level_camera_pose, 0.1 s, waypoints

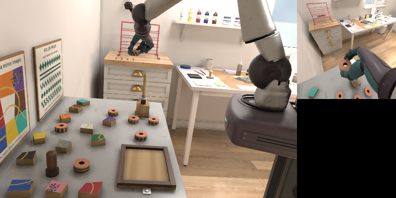R -49 157 1102, -45 81 39, 66 0 75, 39, tips 15 20 124, 23 73 125, 7 75 125, -10 43 56, -22 42 51. Base. Camera 453, 3 33 94, 100 -9 0
R488539526455581539566500575039t500500500i500500500m500500500r500500500l500500500 B500500500

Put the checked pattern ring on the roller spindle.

R501542518453581536561500580025t501517497i499491498m500492498 B500499500
